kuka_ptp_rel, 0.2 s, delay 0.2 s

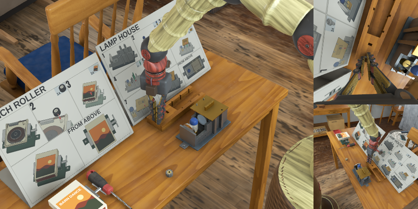R joints -6 35 29 80 0 35 -109, 657 67 44, 1 0 -100, -90 -43 -1, 7. Torso joints 243. Base. Camera -283 883 1206, 56 -49 -67, -68 -73 -4

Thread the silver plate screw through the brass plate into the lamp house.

PTP_REL {A1 0.32, A2 -4.28, A3 -1.03, A4 2.17, A5 0.02, A6 2.96, A7 -7.12}
GRIP(0.0)
